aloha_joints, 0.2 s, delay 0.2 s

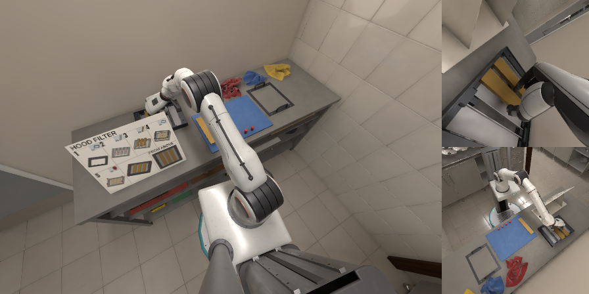R joints -15 56 70 -110 -52 65, 762 318 888, 34 7 -94, -13 99 3, 24, tips 19 38 177, 22 102 178, 9 64 89, -14 61 79, -31 59 72. Torso joints 591. Base. Camera 7 137 1640, 47 -15 -87, -31 -95 0
[-0.255, 0.975, 1.219, -1.921, -0.899, 1.143, 0.18, 0.019, 0.038, 0.177, 0.022, 0.102, 0.178, 0.009, 0.064, 0.089, -0.014, 0.061, 0.079, -0.031, 0.059, 0.072, 0.591, 0.000, 0.000, 0.000]

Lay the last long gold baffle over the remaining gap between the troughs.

[-0.220, 0.830, 1.358, -1.922, -0.932, 1.137, 0.22, 0.020, 0.031, 0.177, 0.022, 0.102, 0.178, 0.009, 0.061, 0.101, -0.014, 0.056, 0.087, -0.030, 0.057, 0.081, 0.590, 0.000, 0.000, 0.000]
